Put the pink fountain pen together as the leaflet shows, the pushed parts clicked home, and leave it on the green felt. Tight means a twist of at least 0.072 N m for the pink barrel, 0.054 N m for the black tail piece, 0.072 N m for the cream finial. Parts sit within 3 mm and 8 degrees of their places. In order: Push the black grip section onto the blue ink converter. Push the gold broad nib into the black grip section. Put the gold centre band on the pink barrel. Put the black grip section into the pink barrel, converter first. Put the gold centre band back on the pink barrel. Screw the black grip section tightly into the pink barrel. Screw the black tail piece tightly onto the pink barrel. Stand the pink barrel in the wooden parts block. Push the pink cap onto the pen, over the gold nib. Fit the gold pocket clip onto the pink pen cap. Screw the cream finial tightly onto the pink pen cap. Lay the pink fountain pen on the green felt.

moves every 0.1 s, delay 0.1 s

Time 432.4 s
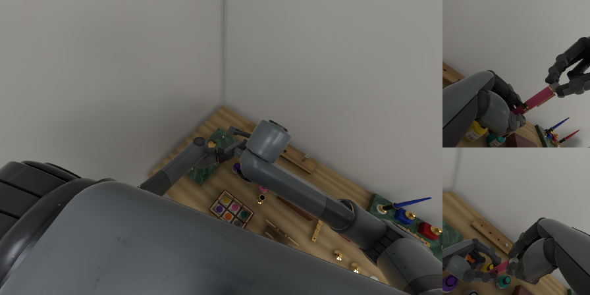C560 R537627322500600501556499583008t517532624i524557625m506558626r486543557e590607249 L537649324587502450450502413008t517466623i525441625m506441624r486458556e429621261 E520560

R500500500499485500500t500498500i500503500m500503500
R500500500499474500500t500492500i501510500m500510499r500499504
R501500499500460499500t500494500i501510500m500508499r500498506e537476483
R501500498500452500500t500496500i501507500r500497507
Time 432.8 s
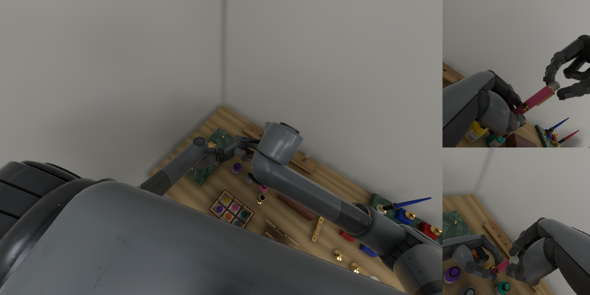C560 R537627322501600500528500596019t517528624i525563625m506564625r487542558e597605246 L537649324587501450450502413008t517466623i525441625m506441624r486458556e430621261 E520560

R502499499500449500500i500502500m500501500r500499505
R501499499500449500500r500500504
R500499500499449501500
R501499501499448501500r500500502
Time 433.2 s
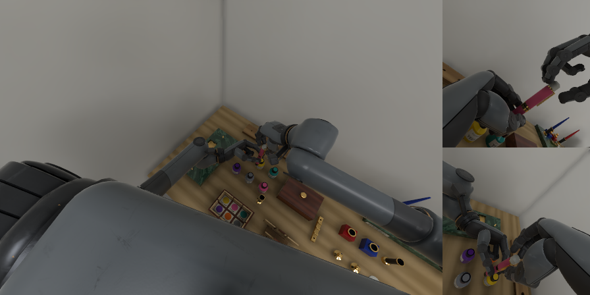C560 R537628321502600500453501588025t517526624i525567625m506567625r487540565e612590240 L537649324587502450450502413008t517466623i525441625m506441624r486458556e429621262 E520560

R502498501500449501500
R502498501499449500500
R501498501499449500500
R499498500499448501500
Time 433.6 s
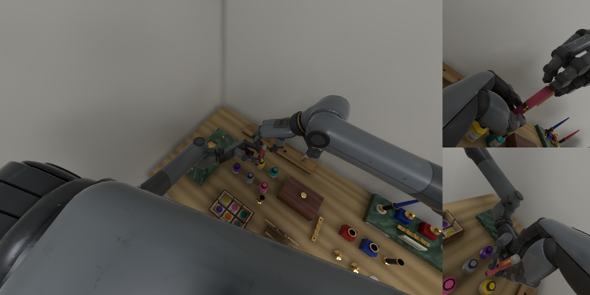C560 R538628321502600500405502531025t517526624i525567625m506567625r487540566e618575247 L537649324587502450450502413008t517466623i525441625m506441624r486458556e429621262 E520560

R499499500499448501500
R499499500499453500500 Lt503480493m500509496
R500499500499461500500
R500499500499474500500
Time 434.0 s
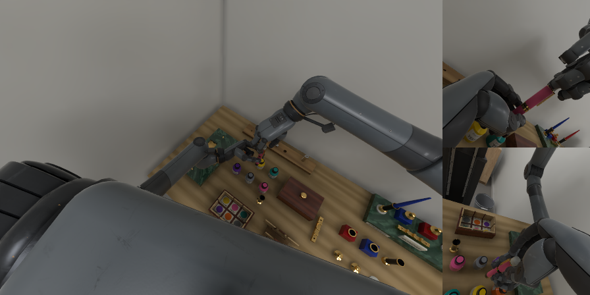C560 R538627321500600500408501460025t517526624i525567625m506567625r487540566e611573262 L537649324587501450450502413008t517466623i525441625m506441624r486458556e430621261 E520560

R500499500499489499500
R500500499500497499500
hold
R500500500
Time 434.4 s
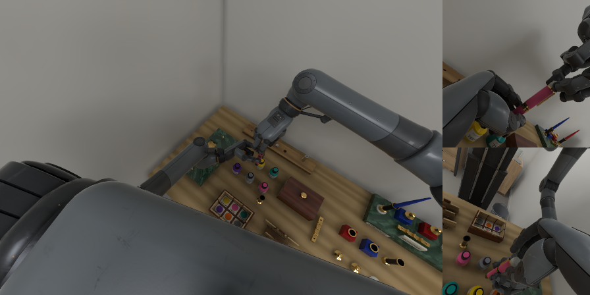C560 R538627321501600500416501445025t517526624i525567625m506567625r487540566e607572268 L537649324587501450450502413008t517466623i525441625m506441624r486458556e430621261 E520560

hold
hold
R500499500t500506500i500495500m500495500
R500499501
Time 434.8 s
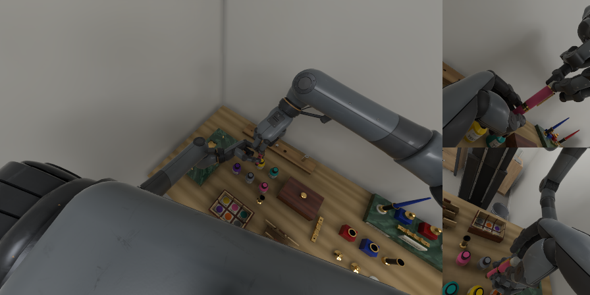C560 R538627321501600500416501445025t517526624i525567625m506567625r487540566e607572267 L537649324587501450450502413008t517466623i525441625m506441624r486458556e430621261 E520560

R500499501t500506500i499495500m500495500
Rt500505500i499494500m500495500
Rt500505500i499495500m500495500
R499500500500501501500t500505500i499494500m500495500
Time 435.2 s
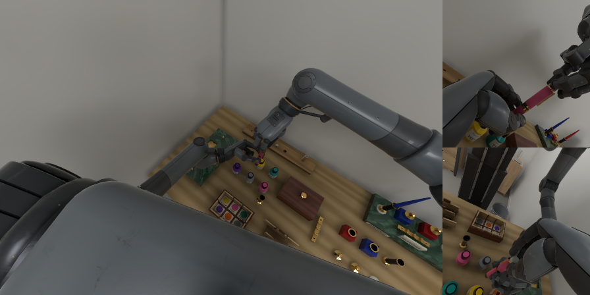C560 R538627322501600500416501445011t517533624i525561625m506561625r487540566e607572268 L537649324587501450450502413008t517466623i525441625m506441624r486458556e430621261 E520560

R500500499500505501500t500501500i499494500m500499500
R500500499500511500500t500504499i500498499m500498499
R500500499500519500500t501509497i500497498m500496498r500500499
R500500499500527500500t501512496i500497498m500495497r500500497
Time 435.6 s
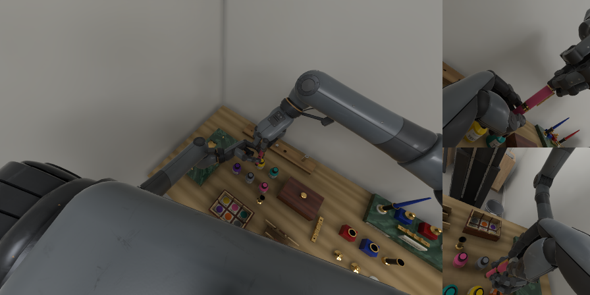C560 R538627322500600500410500456008t516534624i524557625m506559625r487540566e609573266 L537649324587501450450502413008t517466623i525441625m506441624r486458556e430621261 E520560

R500500500501537500500
R500500500501545500500t502511497i500495499m500494498r500500497
R499500499501548501500t502511496i499494498m500493497r500500497
R499500499501549501500t502512496i499493498m500492497
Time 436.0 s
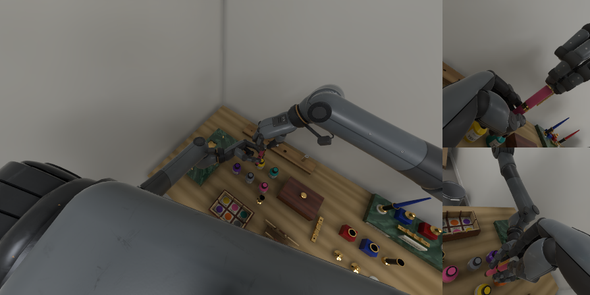C560 R538627322501600500401501514006t517536623i524558625m506559625r487540563e616573255 L537649324587501450450502413008t517466623i525441625m506441624r486458556e429621262 E520560

R499500500500548501500t502513496r500500497
R498501500500548500500r500500497
R498501500501549500500
R498501500501549500500r500501497
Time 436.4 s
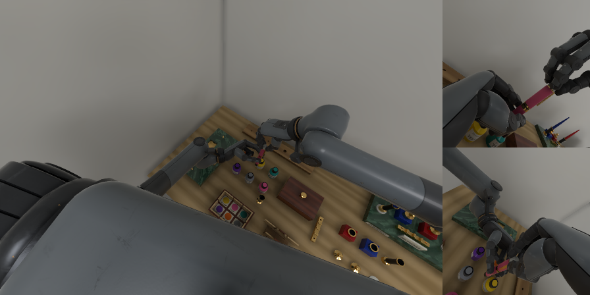C560 R537627322501600499435501576006t517536624i524557625m506558625r487540560e618578243 L537649324587502450450502413008t517466623i525441625m506441624r486458556e429621262 E520560

R499501500501549500500
R499501501501550499500
R499501501500550499500
R499501501500548499500r500502499
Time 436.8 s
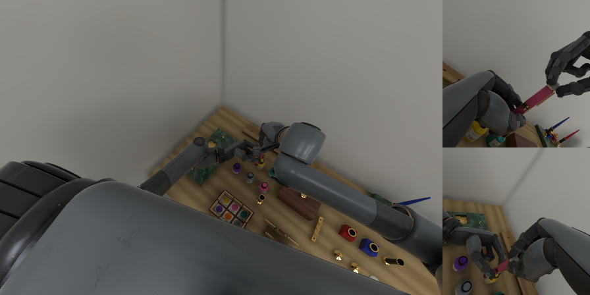C560 R537627322499600500504500600005t517536624i524557625m506559625r487541557e609594243 L537649324587502450450502413008t517466623i525441625m506441624r486458556e429621262 E520560

R499501501500541499500
R500501500500532499500
R500501499500518499500
R500500499500506499500
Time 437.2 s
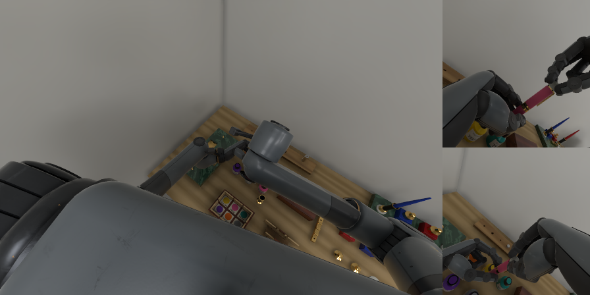C560 R537627322499600501556500583005t517536624i524557625m506559625r486543556e593605249 L537649324587501450450502413008t517466623i525441625m506441624r486458556e430621261 E520560

hold
R500501500499500499500
R500501500
Rt501510497i500495498m500495498
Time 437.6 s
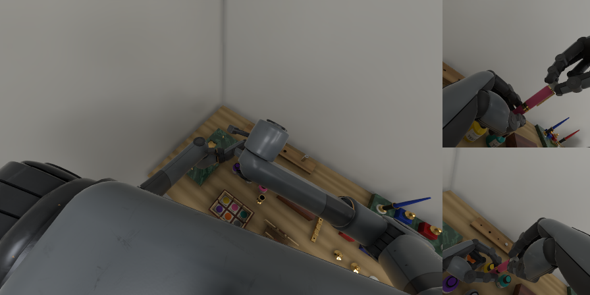C560 R536627322500600500558500581005t517536624i524557625m506559625r486543556e591606251 L537649324587502450450502413008t517466623i525441625m506441624r486458556e429621262 E520560

R500500500500499500500t500503499i500498499m500498499
R500500499500498500500t500499500i500501500m500501500
R501500499500497500500t500499500i500502500m500501500
R500501500500495500500t500499500i500502500m500502500e508495499
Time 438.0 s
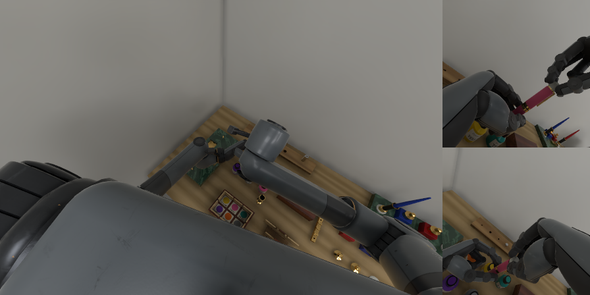C560 R537627322500600500556500583008t516534624i524558625m506560625r486543556e591606250 L537649324587501450450502413008t517466623i525441625m506441624r486458556e430621262 E520560

R500500500500488500500t500498500i500502500m500502500
R500500500500480500500t500494500i501507500m500506500r500499502
R501500499500467500500t500491500i501509500m500509500r500499505
R501500499500455500500t500494500i501507500m500505500r500499505
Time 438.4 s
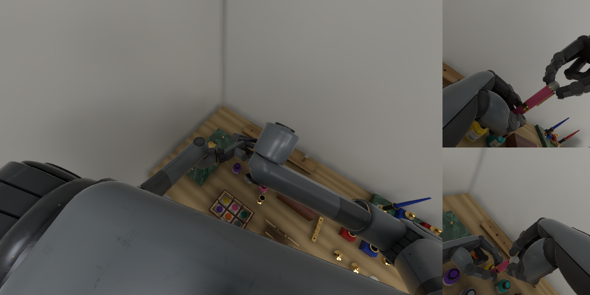C560 R537628322501600500535500594016t516531624i525562625m506564625r486543557e597603248 L537649324587501450450502413008t517466623i525441625m506441624r486458556e430621261 E520560

R502500498499450500500r500499505e540466481
R502499499500449501500r500499505
R501498500500448501500r500499505
R501498500500449500500r500499504
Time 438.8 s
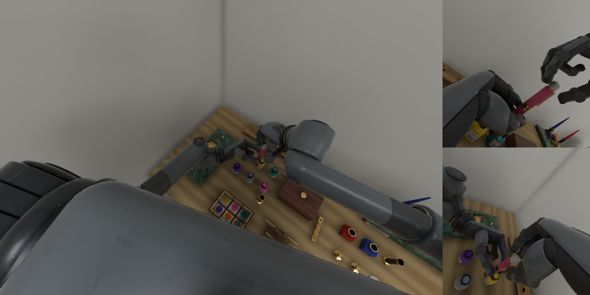C560 R537628321501600500461501592025t516526624i525568625m506567625r487541564e613589241 L537649324587502450450502413008t517466623i525441625m506441624r486458556e429621262 E520560

R501499501499449500500
R501499501499449501500
R501499501499449501500
R501498501499449501500
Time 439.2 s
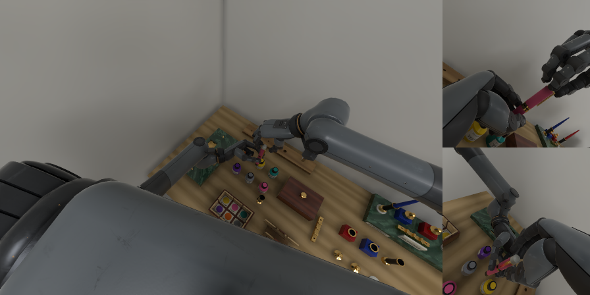C560 R538628321502600500408502540025t516526624i525568625m506567625r487540567e619573247 L537649324587501450450502413008t517466623i525441625m506441624r486458556e429621262 E520560

R499498501499448501500
R499498500499449500500
R499499500499457500500
R499499500499467500500
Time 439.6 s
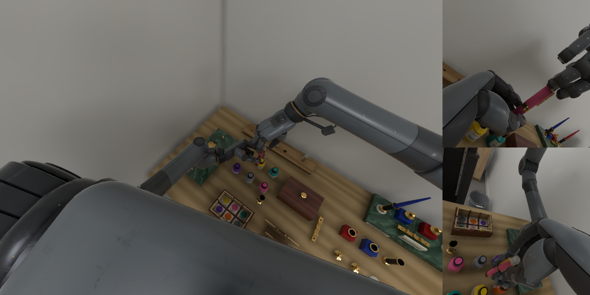C560 R538628322501600500406501466025t516526624i525568625m506567625r487540567e613570261 L537649324587501450450502413008t517466623i525441625m506441624r486458556e429621261 E520560

R499500499499482500500
R500500499500494499500
hold
hold
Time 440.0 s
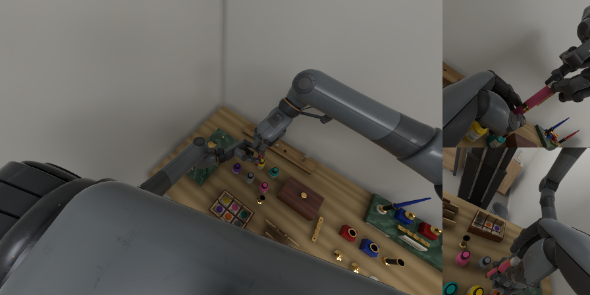C560 R538628322501600500416501445025t516526624i525568625m506567625r487540567e608571268 L537649324587501450450502413008t517466623i525441625m506441624r486458556e430621261 E520560

hold
hold
R499499501t500506500i499495500m500494500
R499498500500500501500
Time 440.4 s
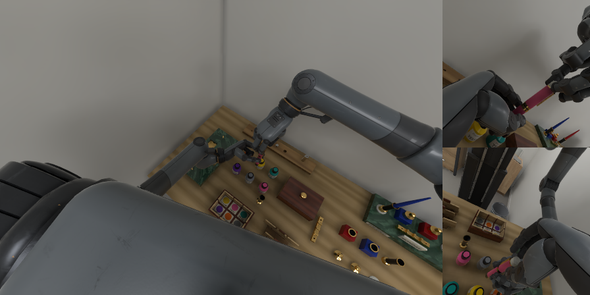C560 R538628322501600500416501446025t516526624i525568625m506567625r487540567e608571268 L537649324587501450450502413008t517466623i525441625m506441624r486458556e430621261 E520560

Ri499494500m500494500
Rt500505500i499494500m500494500
R500500500t500505500i499494500m500494500
R500500500500501500500t500505500i499494500m500494500
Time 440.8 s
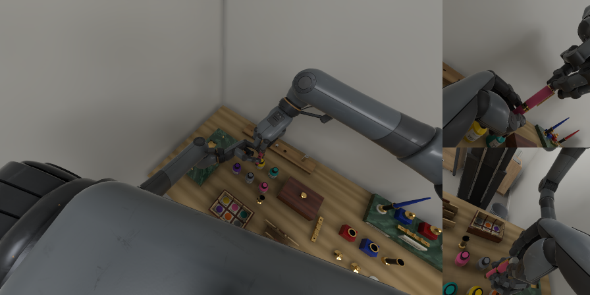C560 R538627322500600500416500446011t516532624i525560625m506560625r487540567e608571268 L537649324587501450450502413008t517466623i525441625m506441624r486458556e429621262 E520560

R500500500500505500500t500500499i499494499m500499499
R500500500500511500500i500495500m500500499
R500500500500519500500t501508498i500497499m500495498r500500499
R500500500500527500500t502514497i500497499m500493498r500500497
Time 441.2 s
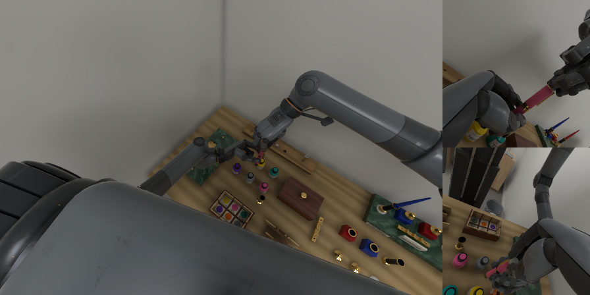C560 R538627322500600500410500456009t516531624i524555625m506559625r487540567e609571266 L537649324587501450450502413008t517466623i525441625m506441624r486458556e430621261 E520560

R500500499500536500500t501510498i500499498m500495498
R500500499501543500500t501510498i500498499m500495498r500500497
R500500499501546501500t501510497i500496498m500493497r500500497
R499500499501546501500t501511497i500495498r500500497
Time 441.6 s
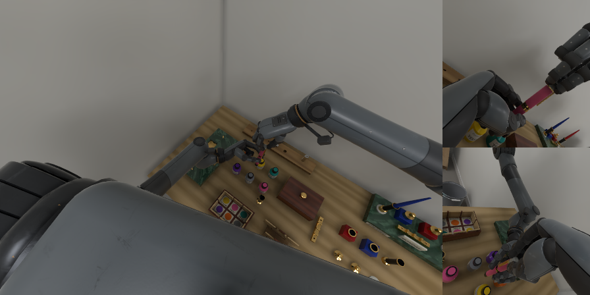C560 R537627322501600500401501512006t516534624i524556625m506558625r487540563e616571256 L537649324587501450450502413008t517466623i525441625m506441624r486458556e429621261 E520560

R499501500500546500500t502512496i500494498m500492496r500500497
R498501500500546501500t502514496m500491496r500500497
R498501500501547501500
R498501500501546500500i499494498r500501497
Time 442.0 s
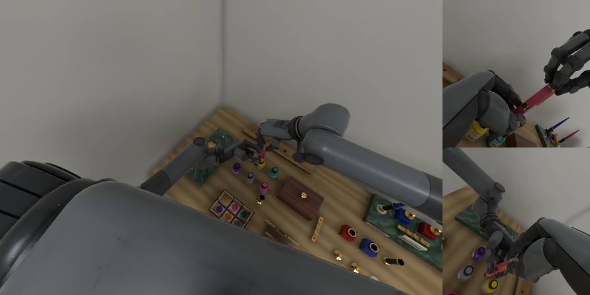C560 R537627322500600499432501573005t517535624i524556625m506558625r487540560e620575244 L537649324587502450450502413008t517466623i525441625m506441624r486458556e429621262 E520560

R499501500501540500500
R500501500500532500500
R500501501500518499500
R500501501500506499500r500501499
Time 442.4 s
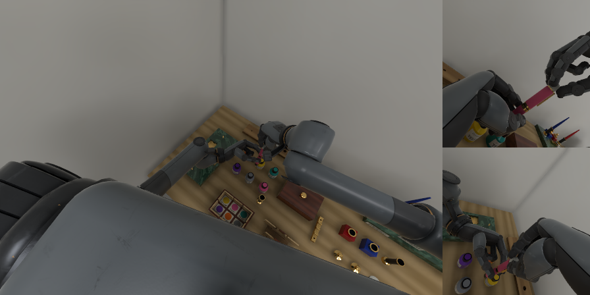C560 R537627322499600500479500598005t517535624i524556625m506558625r487541557e614588242 L537649324587502450450502413008t517466623i525441625m506441624r486458556e430621262 E520560

Rt501512496i500495498m500492497
Rt501510497i500496498m500493497r500501499
hold
Ri500496499
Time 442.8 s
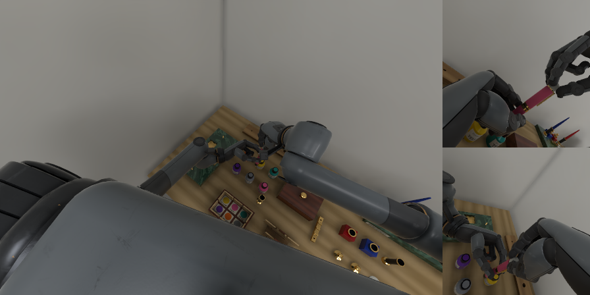C560 R537627322500600500481500598006t517535624i524556624m506558625r486542556e613589242 L537649324587502450450502413008t517466623i525441625m506441624r486458556e429621262 E520560

Rt500505499i500498500m500496499
R500500500500499500500t500501500i500499500m500499500
R500501499500497500500t500499500i500501500m500501500
R500501499500496500500t500499500i500502500m500502500
R500500500500492500500t500498500i500503500m500502500
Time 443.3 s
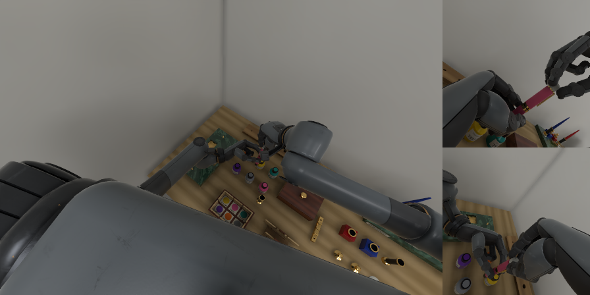C560 R537627322500600500478500598008t516533624i524557625m506559626r486543556e613589242 L537649324587502450450502413008t517466623i525441625m506441624r486458556e430621261 E520560

R501500500500486500500t500497500i500503500m500503500
R501500500500475499500t500492499i501509500m500509499r500499504
R501500499500463499500t500494499m500508499r500499505
R502500499500456500500m500505499r500499505
